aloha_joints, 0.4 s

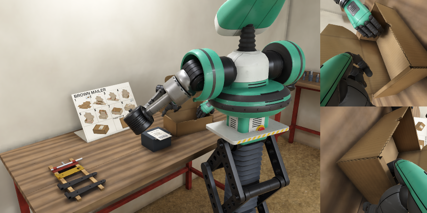R joints 45 48 -67 90 80 -42 -76, 500 -146 880, 44 -5 -90, -8 99 -10, 33, tips 14 24 124, 21 74 125, 5 71 125, -13 70 122, -27 68 110. L joints 29 45 -44 113 50 -52 -43, 479 102 975, 51 10 -85, -16 99 1, 46, tips 15 1 125, 15 -78 114, 6 -43 73, -10 -40 66, -21 -39 59. Torso joints 381. Base. Camera -859 766 1559, 86 -39 -34, -42 -91 -3
[0.502, 0.792, -0.771, 1.977, 0.868, -0.910, -0.757, 0.48, 0.015, 0.001, 0.125, 0.015, -0.078, 0.114, 0.006, -0.043, 0.073, -0.010, -0.040, 0.066, -0.021, -0.039, 0.059, 0.781, 0.833, -1.165, 1.574, 1.402, -0.732, -1.320, 0.34, 0.014, 0.024, 0.124, 0.021, 0.074, 0.125, 0.005, 0.071, 0.125, -0.013, 0.070, 0.122, -0.027, 0.068, 0.110, 0.381, 0.000, 0.000, 0.000]

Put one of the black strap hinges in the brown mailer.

[0.460, 0.880, -0.658, 1.974, 1.119, -0.931, -0.664, 0.38, 0.015, -0.009, 0.116, 0.016, -0.076, 0.108, 0.006, -0.043, 0.074, -0.010, -0.040, 0.066, -0.021, -0.039, 0.060, 0.863, 0.916, -1.108, 1.734, 1.404, -0.860, -1.190, 0.88, 0.015, -0.003, 0.124, 0.021, 0.098, 0.125, 0.005, 0.097, 0.125, -0.013, 0.097, 0.122, -0.028, 0.095, 0.107, 0.381, 0.000, 0.000, 0.000]
